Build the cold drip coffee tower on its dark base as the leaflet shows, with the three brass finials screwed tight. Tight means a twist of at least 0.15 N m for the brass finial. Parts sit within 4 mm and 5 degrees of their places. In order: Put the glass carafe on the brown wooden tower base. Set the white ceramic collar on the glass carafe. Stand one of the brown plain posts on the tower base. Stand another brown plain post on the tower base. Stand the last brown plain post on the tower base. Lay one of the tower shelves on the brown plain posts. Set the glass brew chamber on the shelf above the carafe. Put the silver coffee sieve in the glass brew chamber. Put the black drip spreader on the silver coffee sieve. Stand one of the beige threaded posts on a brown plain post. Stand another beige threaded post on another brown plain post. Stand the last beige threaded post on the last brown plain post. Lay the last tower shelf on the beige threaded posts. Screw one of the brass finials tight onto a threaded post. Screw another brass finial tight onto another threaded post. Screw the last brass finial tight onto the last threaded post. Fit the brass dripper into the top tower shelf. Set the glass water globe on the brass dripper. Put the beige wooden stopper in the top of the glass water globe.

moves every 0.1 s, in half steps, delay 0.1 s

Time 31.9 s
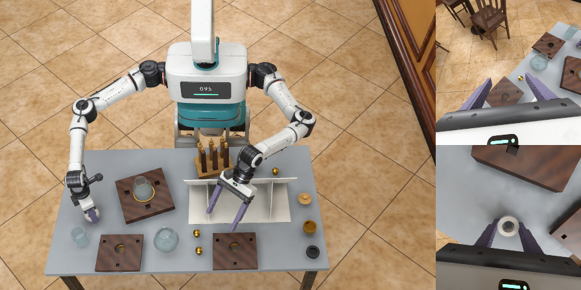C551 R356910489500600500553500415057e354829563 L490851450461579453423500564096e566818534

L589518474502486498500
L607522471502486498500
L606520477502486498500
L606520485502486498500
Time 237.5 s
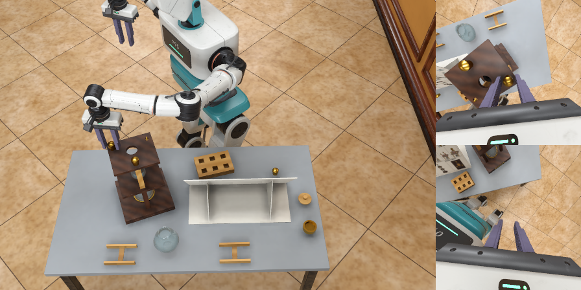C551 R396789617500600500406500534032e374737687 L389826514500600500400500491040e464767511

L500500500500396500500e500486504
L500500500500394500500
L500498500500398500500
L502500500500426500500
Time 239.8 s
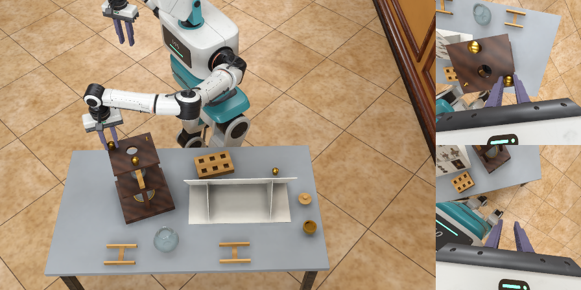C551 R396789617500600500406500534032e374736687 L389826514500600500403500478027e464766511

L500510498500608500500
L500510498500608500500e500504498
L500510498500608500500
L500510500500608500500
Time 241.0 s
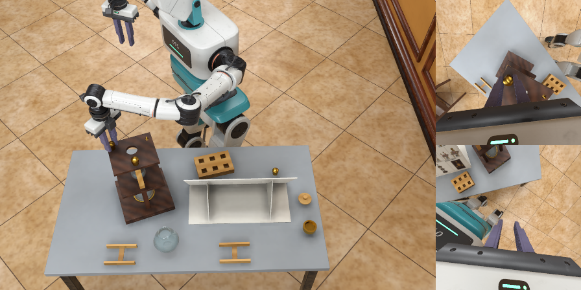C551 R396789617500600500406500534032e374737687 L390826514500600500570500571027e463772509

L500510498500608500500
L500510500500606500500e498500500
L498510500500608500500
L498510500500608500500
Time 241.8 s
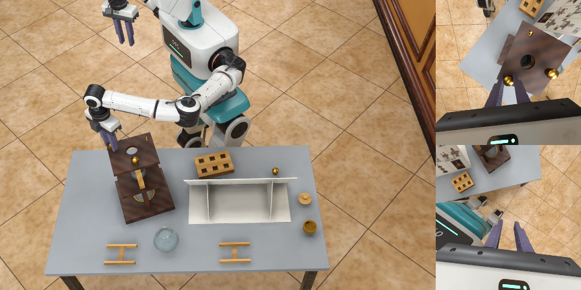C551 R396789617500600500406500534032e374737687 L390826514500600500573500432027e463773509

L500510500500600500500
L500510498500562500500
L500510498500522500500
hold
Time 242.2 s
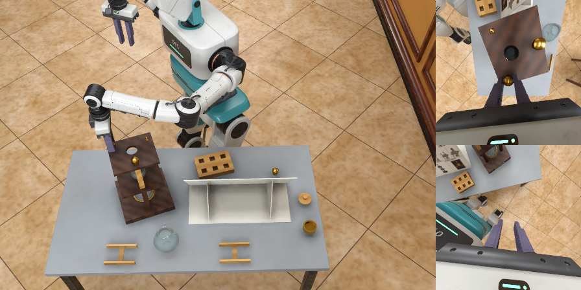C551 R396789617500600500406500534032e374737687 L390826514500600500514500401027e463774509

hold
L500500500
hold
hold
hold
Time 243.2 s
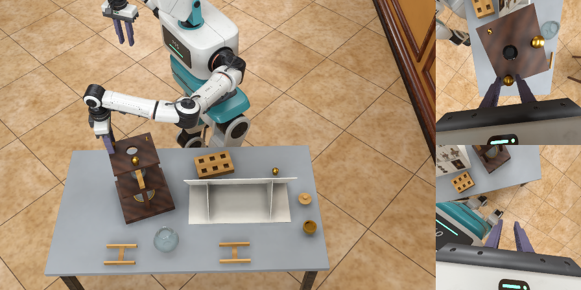C551 R396789617500600500406500534032e374737687 L389826514500600500514500401042e463774509

hold
L502500498500494500500
L500500500500480500500
L500498500500458500500
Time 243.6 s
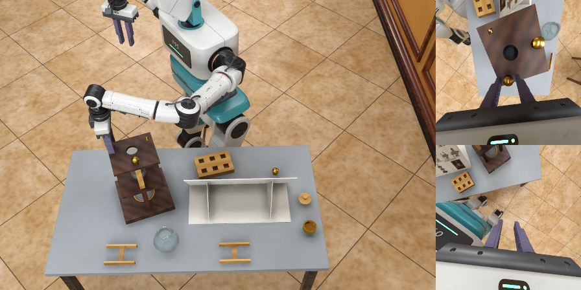C551 R396789617500600500406500534032e374737687 L390826514500600500521500402040e463774509

L500498500502430500500
L500500500502408500500
L500502500500400500500
L500500500500400500500
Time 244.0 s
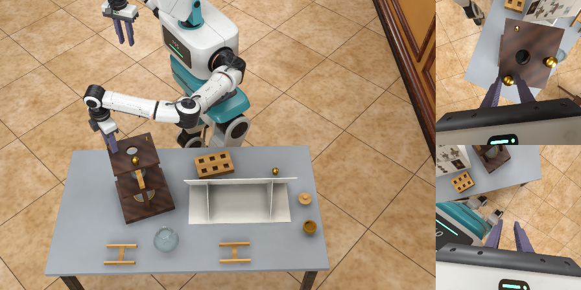C551 R396789617500600500406500534032e374737687 L389826514500600501569500427040e463774509

L500500500500400500500
L500500500500400500500
L500500502500400500500
L500500502500400500500
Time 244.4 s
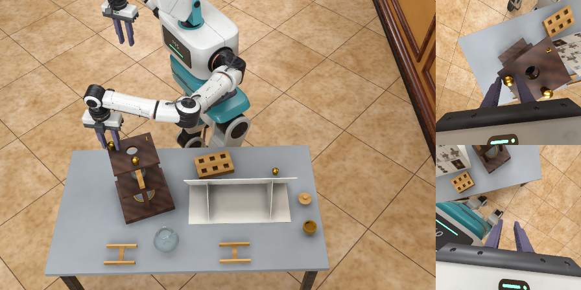C551 R396789617500600500406500534032e374737687 L390826514500600500600500506040e463773509

L500500500500400500500e500488502
L500500500500400500500
L500498500500400500500
L500500500500400500500
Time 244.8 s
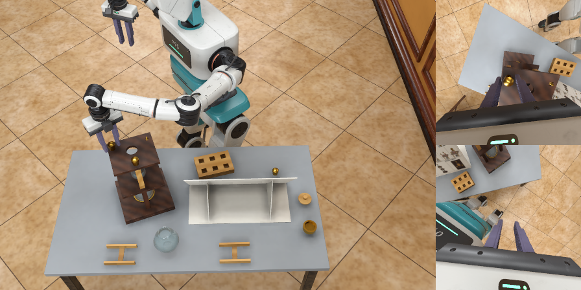C551 R396789617500600500406500534032e374737687 L390826514500600500574500567040e463772509

L500500498500400502500
L500500500500400502500
L500500500500400500500
L500500500500400500500
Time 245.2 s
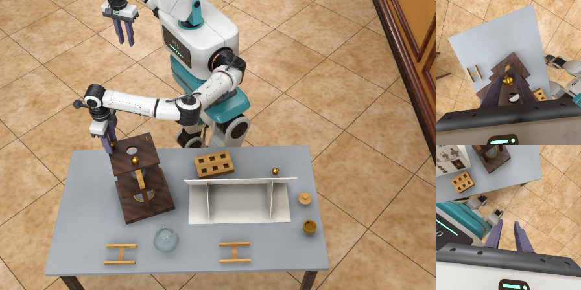C551 R396789617500600500406500534032e374737687 L390826514500600500496500600040e464771510

L500500500500400500500
L500500500500400500500
L500500500500400500500e504488502
L500500500500400500500
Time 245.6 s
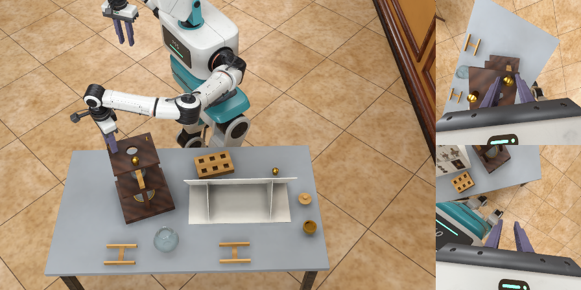C551 R396789617500600500406500534032e374737687 L390826514500600500427500569040e464769510

L500500500500400500500
L500500500500400500500
L500500500500400500500
L500500500500414500500
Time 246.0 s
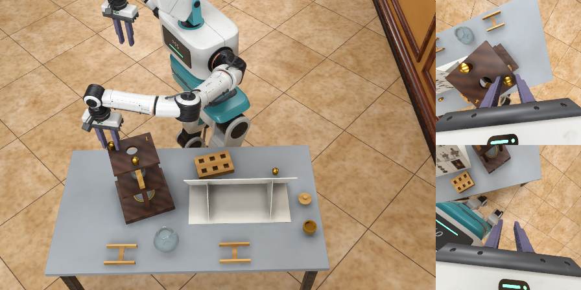C551 R396789617500600500406500534032e374737687 L390826514500600500400500508040e464768510

L500500500500446500500
L500500500500474500500
hold
hold
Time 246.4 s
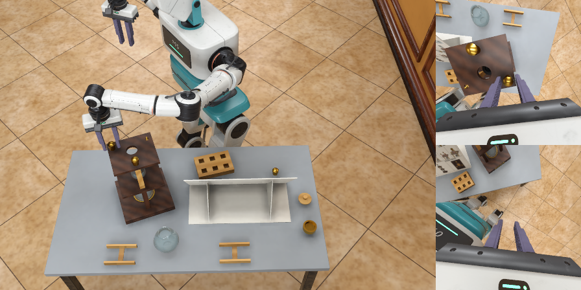C551 R396789617500600500406500534032e374737687 L390826514500600500404500472040e464767510

L500500500500500500460
hold
hold
hold
hold
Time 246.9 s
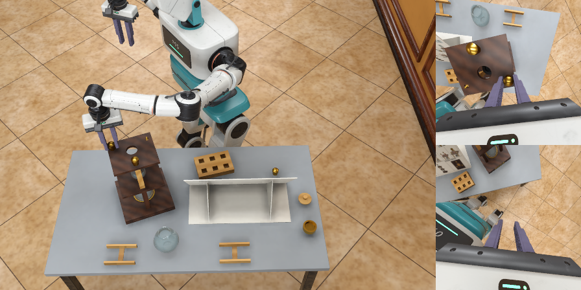C551 R396789617500600500406500534032e374737687 L390826514500600500404500471027e464767510

hold
L500504500
L500508500500508500500
L500508500500546500500
L500510498500586500500
L500510498500602500500
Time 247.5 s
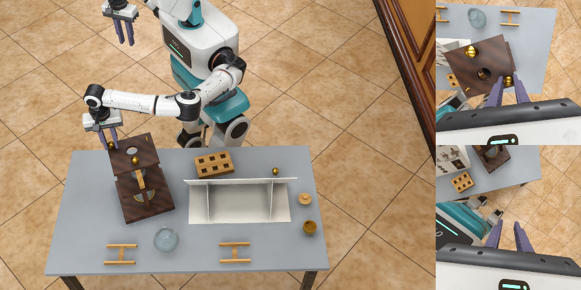C551 R396789617500600500406500534032e374737687 L390826514500600500400500495027e464768510

L500510500500606500500
L500510500500606500500
L500510498500606500500e500504498
L500510498500606500500
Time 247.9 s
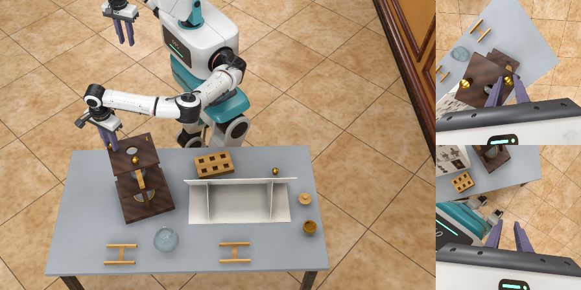C551 R396789617500600500406500534032e374737687 L390826514500600500427500569027e464769510

L500510500500606500500
L500510500500606500500
L500510498500606500500
L500510498500606500500
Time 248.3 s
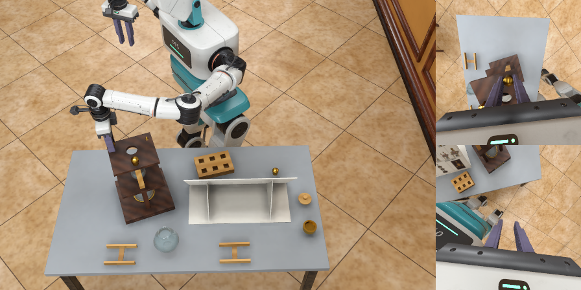C551 R396789617500600500406500534032e374737687 L390826514500600500489500599027e464770509

L500510500500606500500
L500510500500608500500
L500510500500608500500
L500510498500606500500
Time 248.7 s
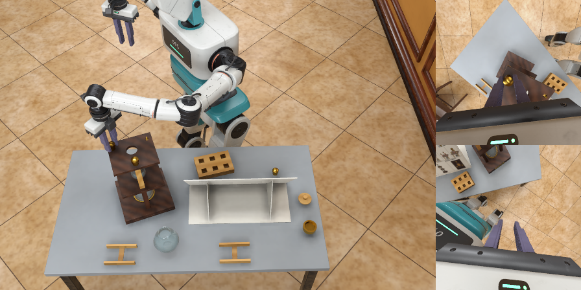C551 R396789617500600500406500534032e374737687 L390826514499600500572500569027e464773509

L500510498500606500500
L500510500500606500500
L498510500500606500500e500502500
L498510500500606500500
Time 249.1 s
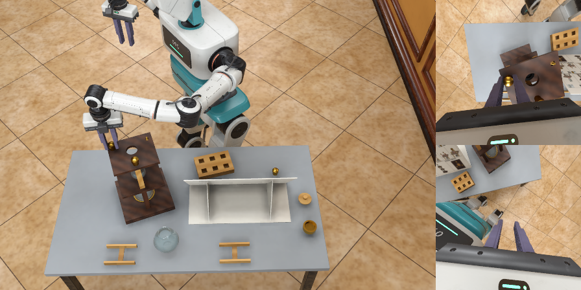C551 R396789617500600500406500534032e374737687 L390826514500600501600500495027e463773509

L500510500500606500500
L500510500500606500500
L500510498500606500500
L500510500500608500500
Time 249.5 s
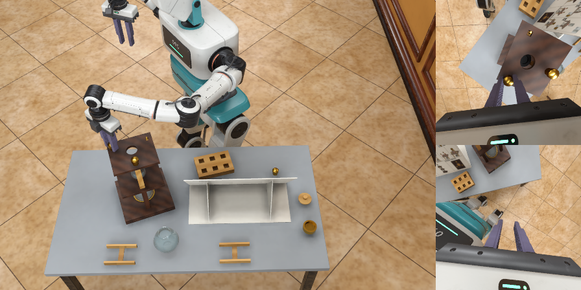C551 R396789617500600500406500534032e374737687 L390826514500600501573500432027e463774509

L500510500500600500500
L500510500500562500500
hold
hold
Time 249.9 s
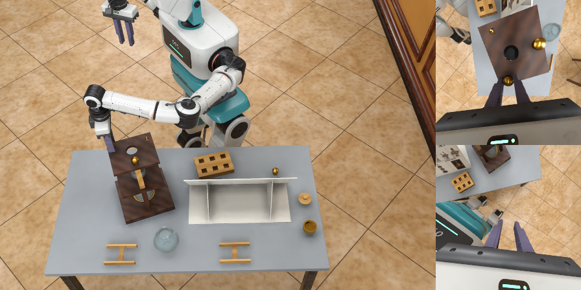C551 R396789617500600500406500534032e374737687 L390826514500600500515500401027e463775509

hold
L500500500
hold
hold
hold
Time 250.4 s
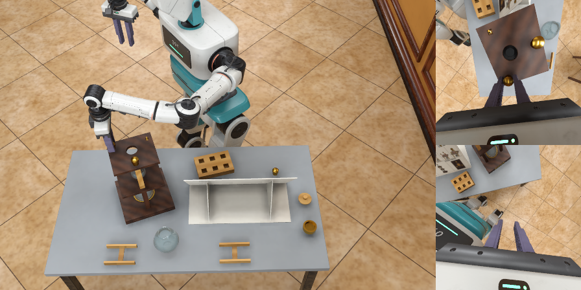C551 R396789617500600500406500534032e374737687 L390826514500600500514500401027e463775509

L500502500500500500514
L498502500500500500513
hold
L500500500
L500500500500484500500
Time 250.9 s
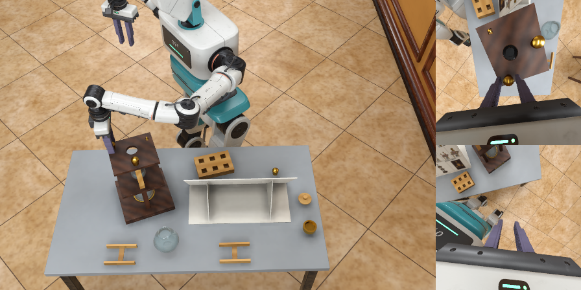C551 R396789617500600500406500534032e374737687 L389827514500600500514500401040e463775509

L500504500500442500500
L500506500500408500500
L500504498500396500500
L500502500500396500500
